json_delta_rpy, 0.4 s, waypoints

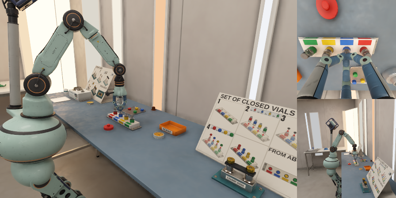R 368 -192 83, 1 0 -100, 58 81 1, 0, tips 0 -8 147, 6 2 145, -6 2 145. Base. Camera -399 -1100 491, 72 63 -28, 66 -75 2

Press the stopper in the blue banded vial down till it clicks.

{"arm": {"position": {"x": -1.2, "y": -0.5, "z": 1.1}, "rotation": {"roll": 0.1, "pitch": 0.4, "yaw": 0.0}, "thumb": {"thumb_x": 0.0, "thumb_y": 12.1, "thumb_z": -6.0}, "index": {"index_x": -14.1, "index_y": -6.1, "index_z": -7.0}, "middle": {"middle_x": 13.6, "middle_y": -7.2, "middle_z": -6.8}}, "base": {"forward": 0.1, "left": -0.1, "turn_left": 0.0}}
